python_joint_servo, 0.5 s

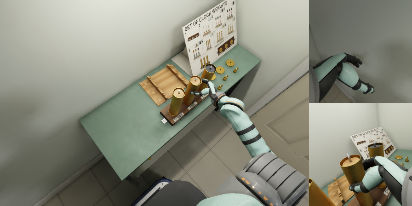R joints -21 28 24 122 44 -44 87, 391 -458 168, 76 42 -50, 48 -87 0, 45, tips 13 10 105, 20 68 106, 5 68 105. L joints 9 59 9 135 59 -93 134, 469 350 322, 63 -44 -64, -58 -82 0, 66, tips 13 0 105, 20 -79 106, 5 -79 105. Torso joints 282. Base. Camera 186 -20 866, 33 -31 -89, -65 -76 2
right.servo_j([-0.361, 0.481, 0.425, 2.128, 0.769, -0.774, 1.511])
right.gripper.move(0.045)
right.move_thumb(0.013, 0.010, 0.105)
right.move_index(0.020, 0.068, 0.106)
right.move_middle(0.005, 0.068, 0.105)
left.servo_j([0.152, 1.030, 0.157, 2.351, 1.030, -1.615, 2.344])
left.gripper.move(0.066)
left.move_thumb(0.013, 0.000, 0.105)
left.move_index(0.020, -0.079, 0.106)
left.move_middle(0.005, -0.079, 0.105)
torso.move(0.282)
base.move(0.000, 0.000, 0.000)

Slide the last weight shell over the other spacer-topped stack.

right.servo_j([-0.362, 0.482, 0.426, 2.129, 0.771, -0.775, 1.511])
right.gripper.move(0.053)
right.move_thumb(0.012, 0.006, 0.105)
right.move_index(0.020, 0.073, 0.106)
right.move_middle(0.005, 0.073, 0.106)
left.move_thumb(0.012, 0.000, 0.105)
